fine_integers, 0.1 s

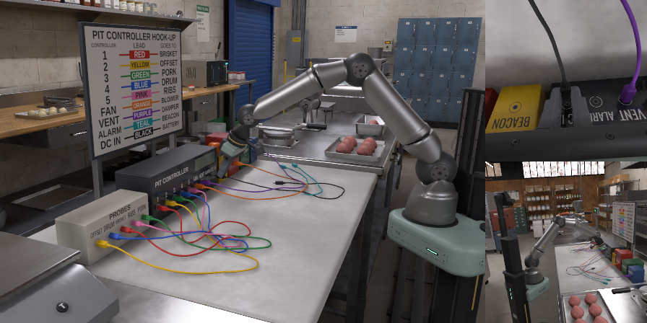R 589 -388 57, 30 -31 -90, 72 69 0, 12. Camera 1083 930 478, -38 -89 -26, -92 39 1
58923,-38830,5746,10661,25041,-2477,1176

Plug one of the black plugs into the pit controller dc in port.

59067,-39002,5746,10656,25038,-2475,0
